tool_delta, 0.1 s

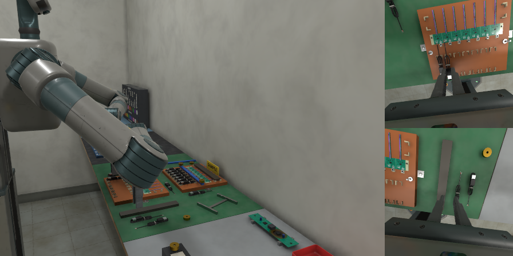R -193 506 998, 0 100 1, 43 1 -90, 27. L -350 499 1282, 0 100 0, 42 0 -91, 14. Base. Camera 565, 0 22 98, 100 -1 0

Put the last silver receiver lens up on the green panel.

R493528517499500500500 L498504513499500500486 B500500500
